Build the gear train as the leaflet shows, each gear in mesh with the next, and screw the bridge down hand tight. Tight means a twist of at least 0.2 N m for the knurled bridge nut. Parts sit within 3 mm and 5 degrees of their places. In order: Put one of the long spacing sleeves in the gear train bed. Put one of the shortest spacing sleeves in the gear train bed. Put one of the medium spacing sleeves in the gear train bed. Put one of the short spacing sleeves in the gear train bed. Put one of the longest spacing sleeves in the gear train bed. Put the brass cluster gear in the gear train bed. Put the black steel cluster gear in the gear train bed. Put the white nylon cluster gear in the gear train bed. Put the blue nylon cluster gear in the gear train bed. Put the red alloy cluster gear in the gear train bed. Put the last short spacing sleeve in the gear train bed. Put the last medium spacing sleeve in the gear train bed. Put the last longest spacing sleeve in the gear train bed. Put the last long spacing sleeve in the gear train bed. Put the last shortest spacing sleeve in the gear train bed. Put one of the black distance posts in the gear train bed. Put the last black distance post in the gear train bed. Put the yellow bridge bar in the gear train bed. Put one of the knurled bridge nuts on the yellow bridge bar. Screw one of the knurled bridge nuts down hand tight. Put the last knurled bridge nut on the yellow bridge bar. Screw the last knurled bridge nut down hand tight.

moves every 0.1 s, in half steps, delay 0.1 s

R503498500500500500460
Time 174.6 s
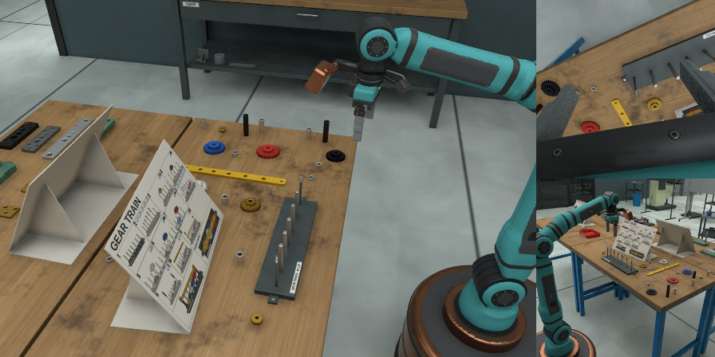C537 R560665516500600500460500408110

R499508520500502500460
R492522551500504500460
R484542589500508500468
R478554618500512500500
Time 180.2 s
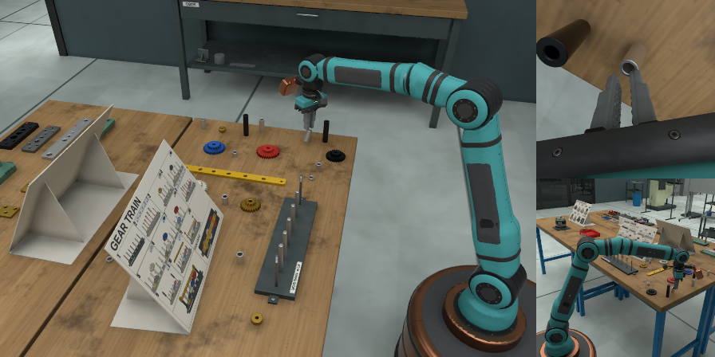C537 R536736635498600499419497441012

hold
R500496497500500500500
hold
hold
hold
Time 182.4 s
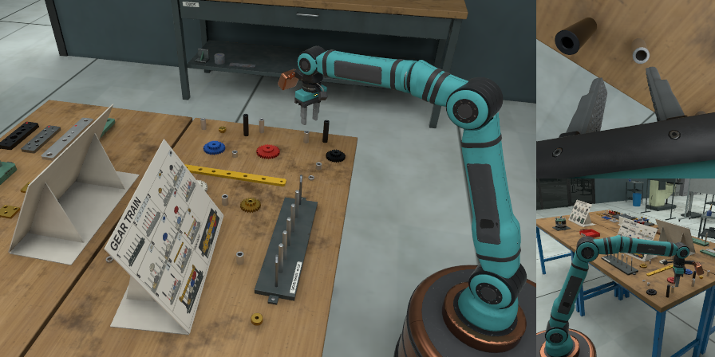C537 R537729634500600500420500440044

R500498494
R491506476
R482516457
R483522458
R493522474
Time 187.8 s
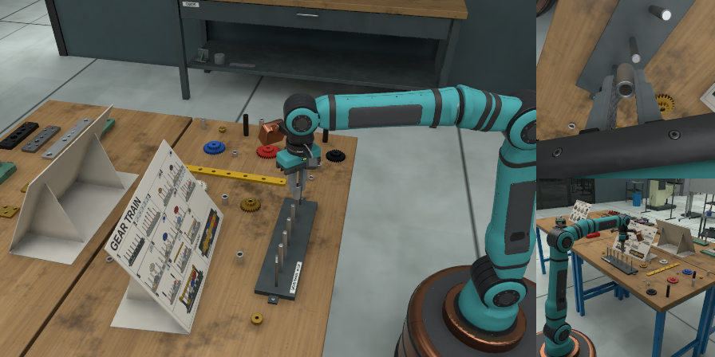C537 R518709507500600500415499447019

hold
R495500488
R487502477
R487504477
R492506488
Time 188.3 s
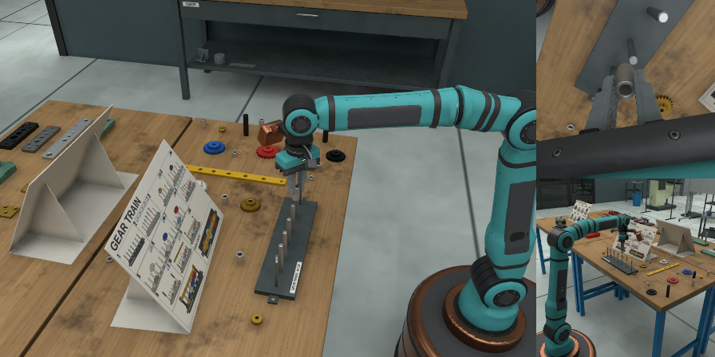C537 R517709505500600500415500447019

R500506497500502500500
R503508500
R503510500
R503514500
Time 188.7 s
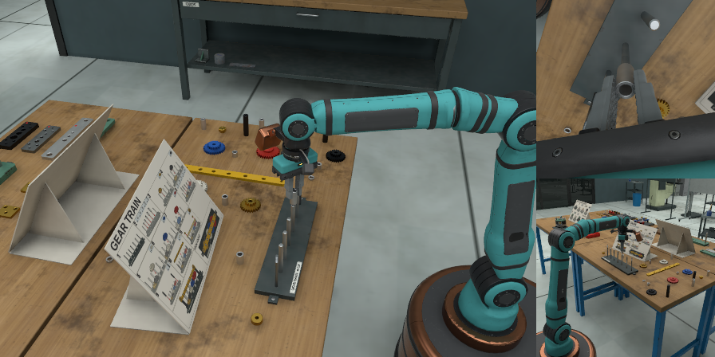C537 R516711504500600500415500448019

R501518501
R501526501
R501538501
R503554500
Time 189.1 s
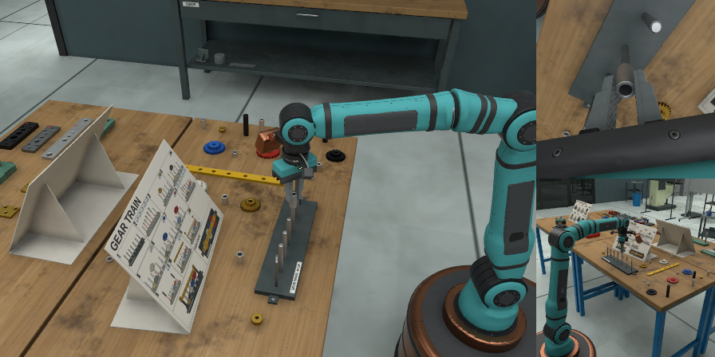C537 R516715504500600500415500448019

R503566500
R503574500
R503574500
R503568500
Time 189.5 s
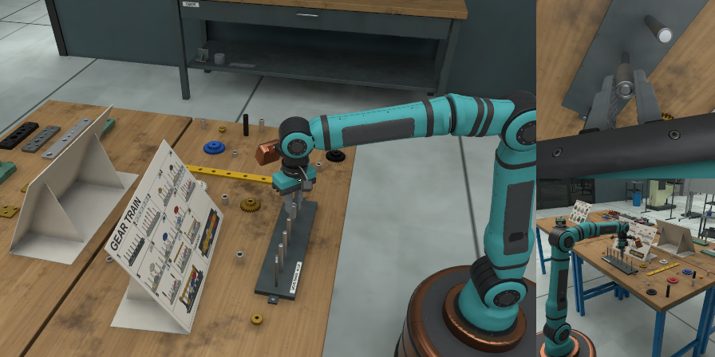C537 R516727504500600500415500448019

R503554500
R503538500500500500515
R501520501
hold
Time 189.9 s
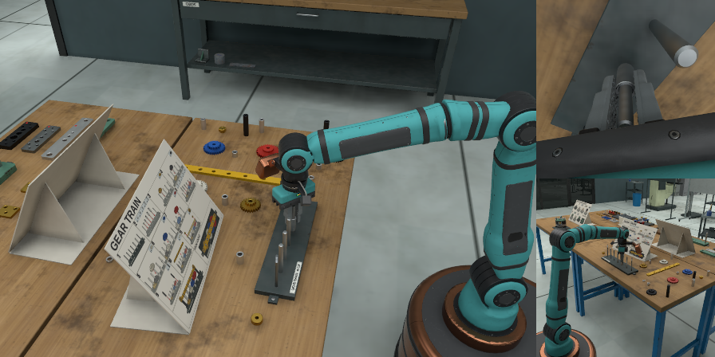C537 R516736504500600500415500448029

hold
hold
hold
R503470500
R503442500
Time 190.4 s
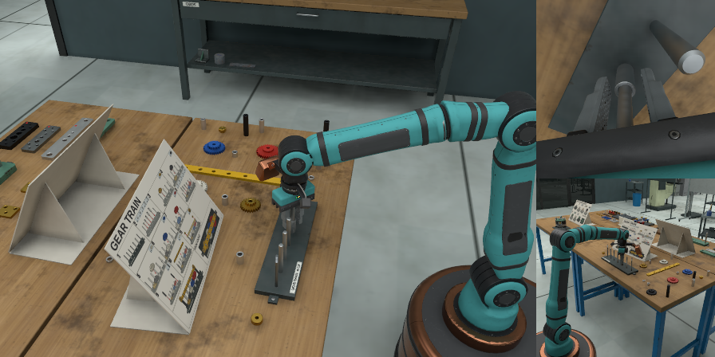C537 R516737504500600500415500448034

R503416500
R504408504
R506402521
R512396549
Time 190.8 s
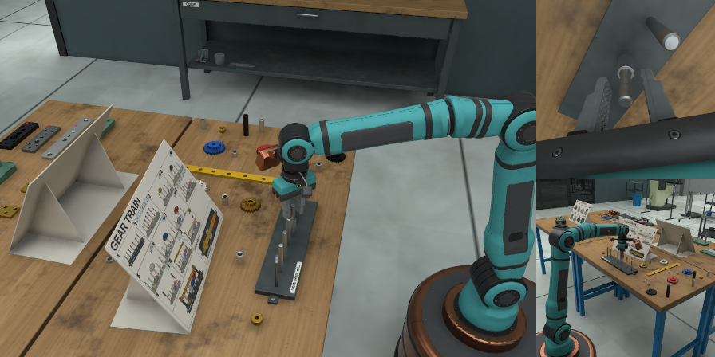C537 R516724504500600500415500448034

R522406589500502500500
R530426624500504500510
R535458647500506500500
R538486659500506500500
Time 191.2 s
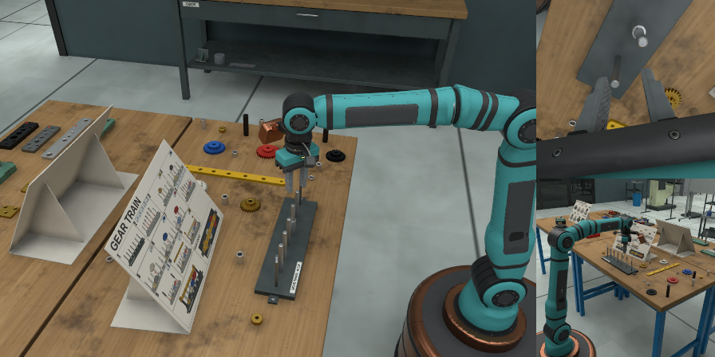C537 R519709519500600500414500449044

R539520657501506501500
R539548654503506500500
R541572645503506500500
R541590633501506499500
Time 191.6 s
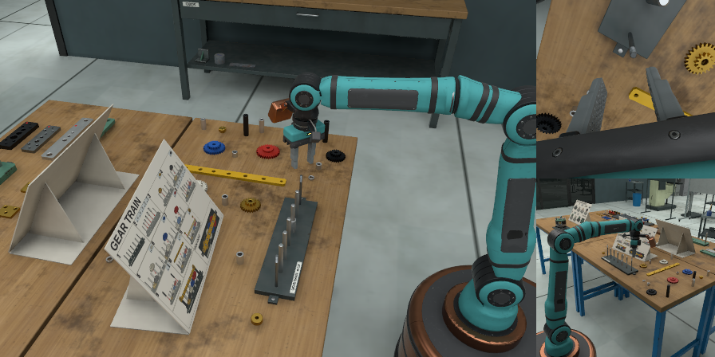C537 R526713545499600500412499452044

R541600618
R540602602501504499500
R534590581
R527572559503502500500
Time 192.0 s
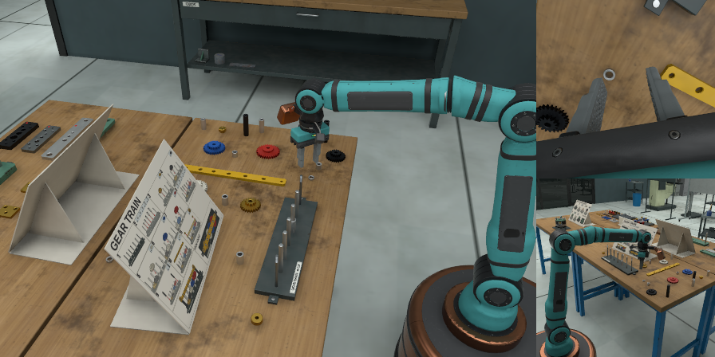C537 R532729565500600499411500454044

R517544533
hold
hold
R501498499
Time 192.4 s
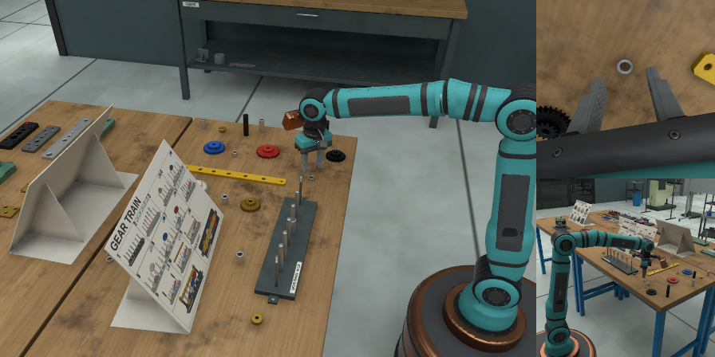C537 R535737571500600500411500455044

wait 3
R501498499
R500498497
hold
hold
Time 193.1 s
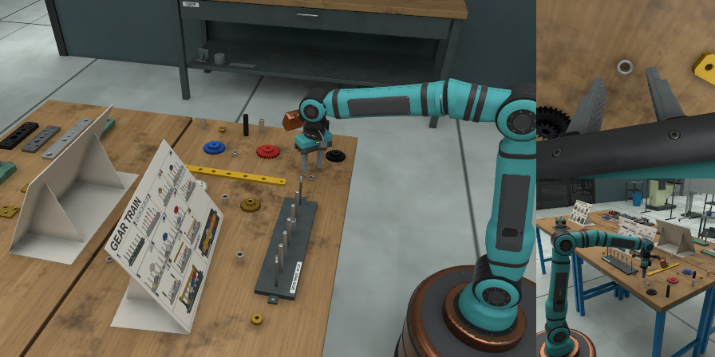C537 R535737571500600500411500455044

hold
R503512500
R504528502499502501500
R504540502
R503540500
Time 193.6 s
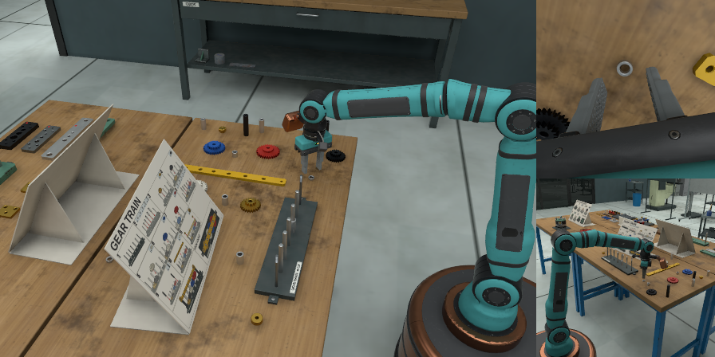C537 R535740571500600500411500455044

R501534499
R501528499
R501518499
hold
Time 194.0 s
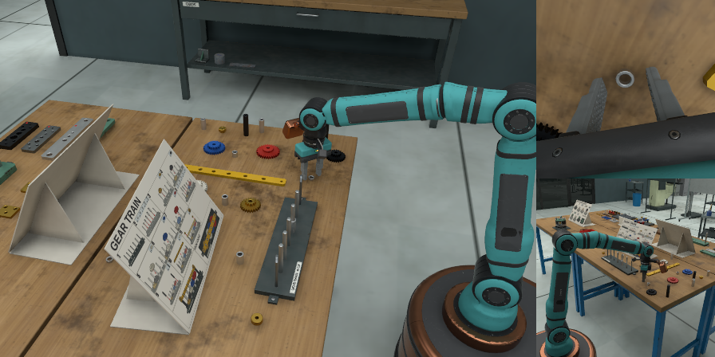C537 R535746571500600500410500456044

hold
R501496499500500500468
hold
hold
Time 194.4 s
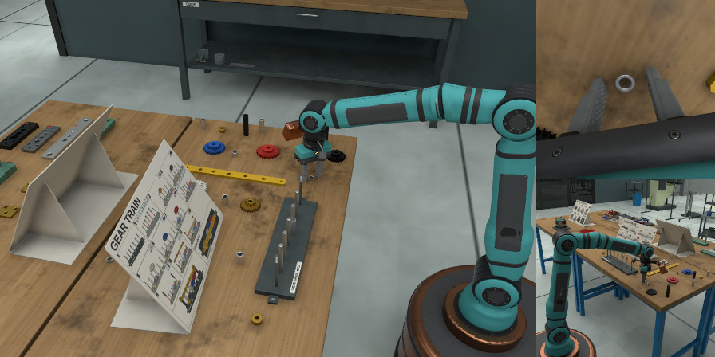C537 R535747571500600500410500456033

R503498500
hold
hold
R499468496
R493436487500498500490
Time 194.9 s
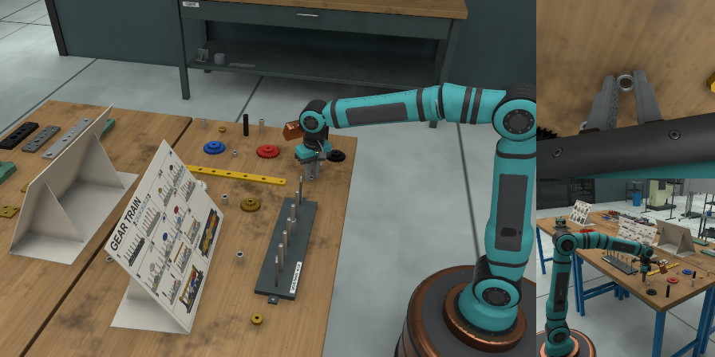C537 R535747571500600500410500456018

R484402465
R474388442
R466386419500498500500
R460390404
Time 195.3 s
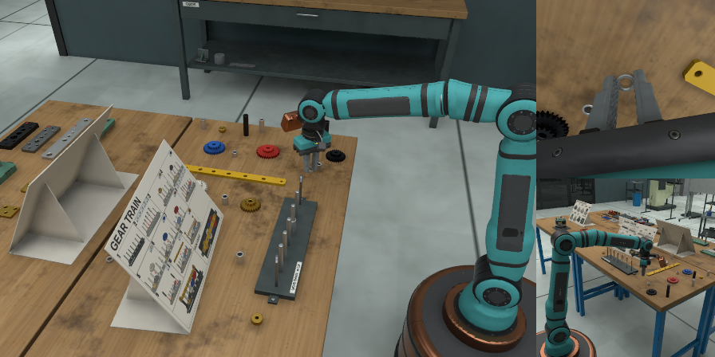C537 R532731565500600500411500455018

R459400391500496500500
R459410382
R460424374497496500500
R461434367497496500500
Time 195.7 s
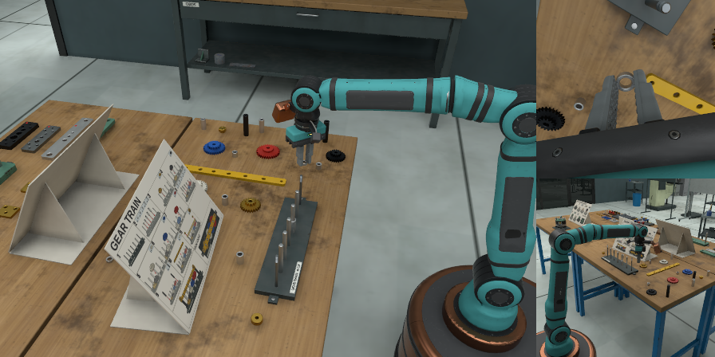C537 R525714547500600501412500453018

R462446361
R463458357500496500500
R465470353499496501500
R468482350
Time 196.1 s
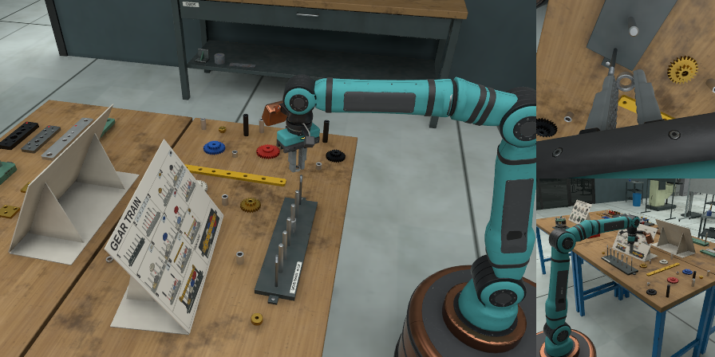C537 R518705523500600501413500451018

R469494349497496500500
R471508350
R471520350499496499500
R472528355
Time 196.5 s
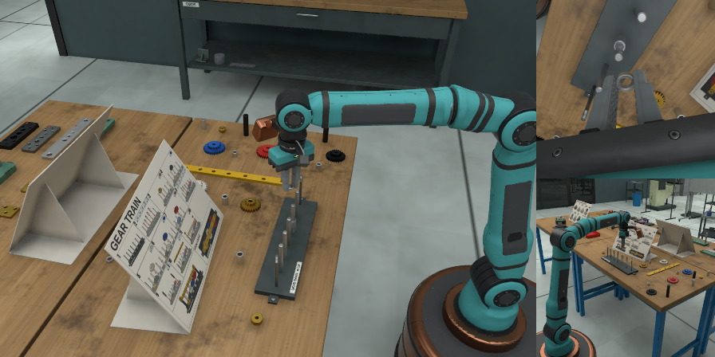C537 R512705498500600501414500449018

R474536363499496501500
R477540377
R484538400
R487534424
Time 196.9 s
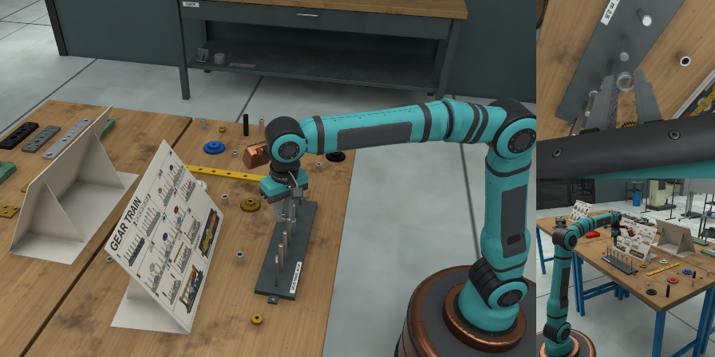C537 R507711474500600501415500448018

R493520454
R498508480
hold
hold
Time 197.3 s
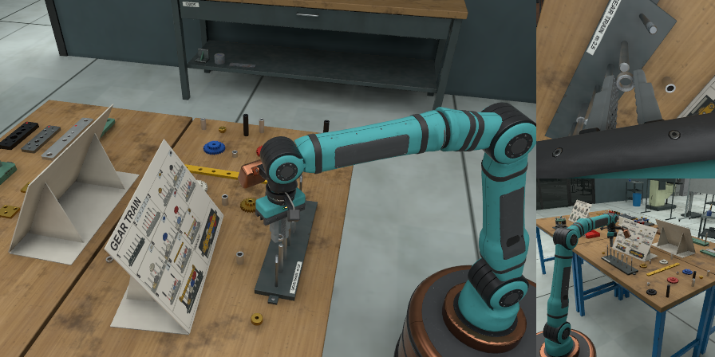C537 R506715466500600500415500448018

hold
hold
hold
R503498503
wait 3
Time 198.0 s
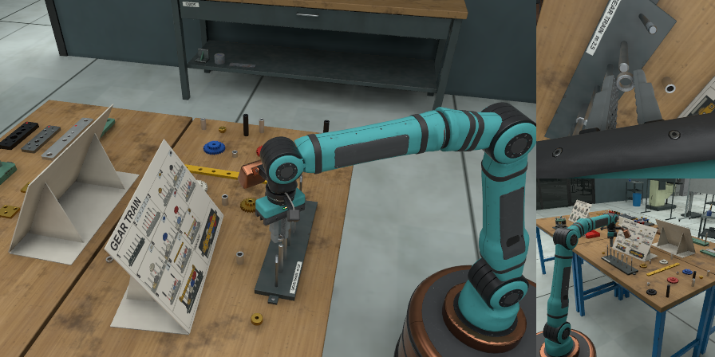C537 R506715467500600500415500448018

R507498493
R510500488
R510502488
R506504495
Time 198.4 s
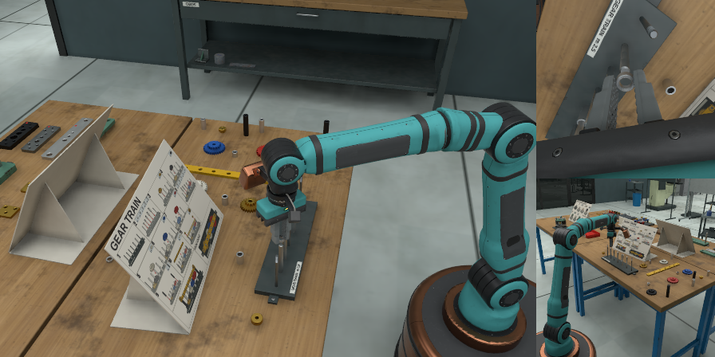C537 R507715465499600500415500448018

R503506500
R504508502
R504510502
R504512502
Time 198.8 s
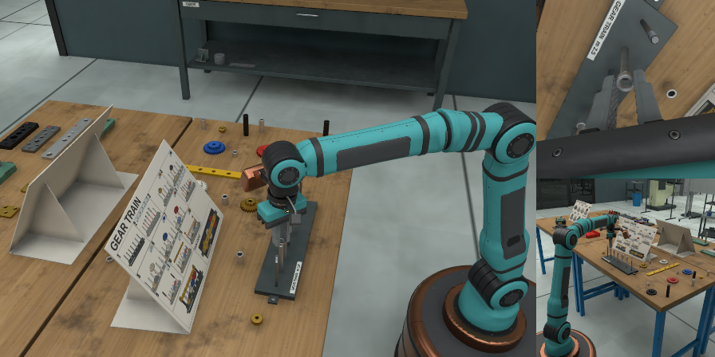C537 R507717465500600500415500448018

R503514500
R503520500
R503532500
R503546500
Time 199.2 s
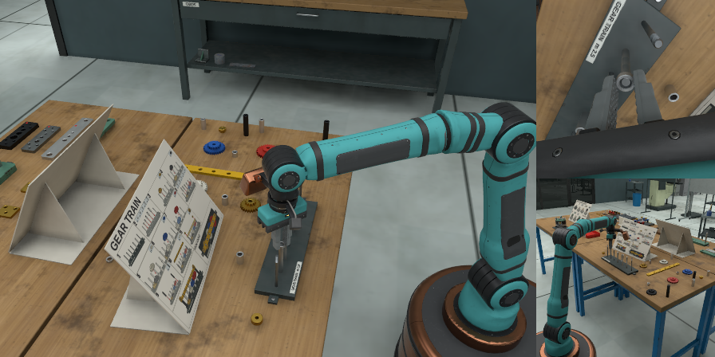C537 R507721465499600500415500448018

R503560500
R503566500
R501568501
R503562503
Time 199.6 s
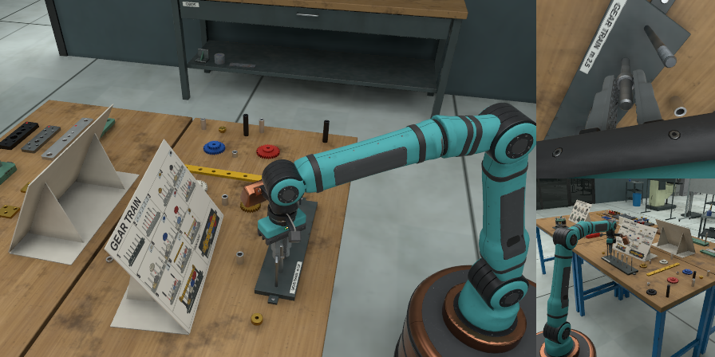C537 R507732465500600500415500448018

R503548503
R504534502500498500516
R501518501
hold
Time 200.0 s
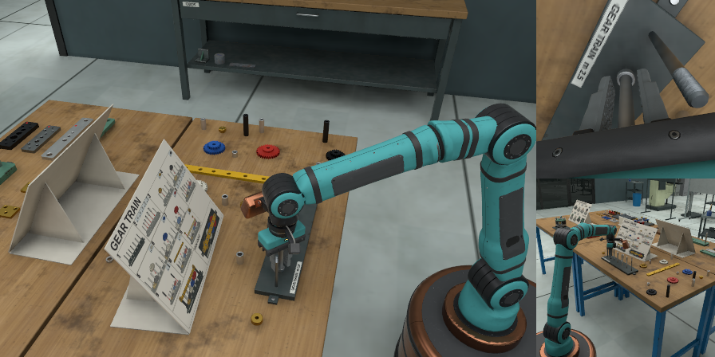C537 R507739465500600500415500447033

hold
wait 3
R503472500
R503446500
R503424500
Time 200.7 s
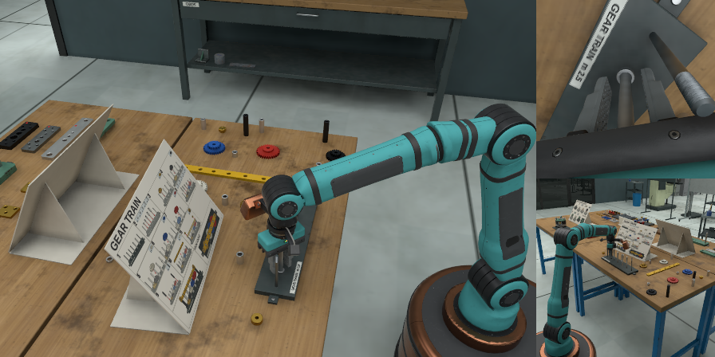C537 R507738465500600500415500447033

R503420500
R503416500
R497412503500502500500
R470412514500508500500
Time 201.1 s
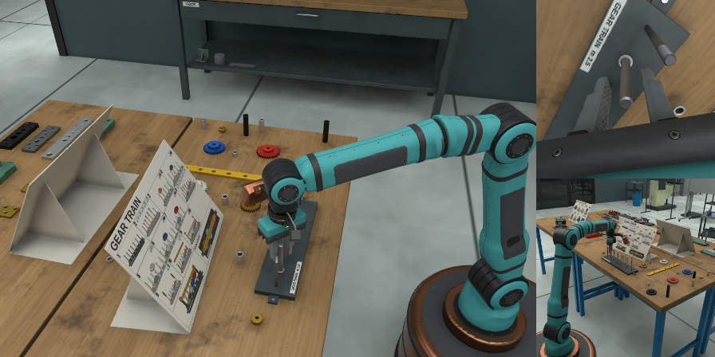C537 R507725465500600500415500447033

R437428529500516500500
R408476542500522500500
R396528547500528500510
R406570543500528500500
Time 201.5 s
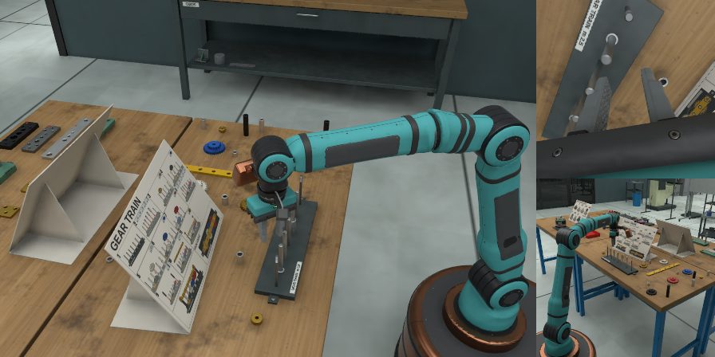C537 R496715470500600500411500455033

R419586536500528500500
R439576529500520500500
R455558522500514500500
R475532515
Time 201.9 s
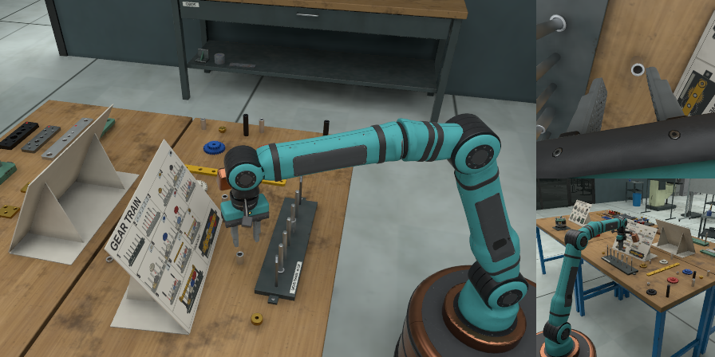C537 R482729475500600500405500469043

R490514507500504503500
hold
hold
R503496500500500500500
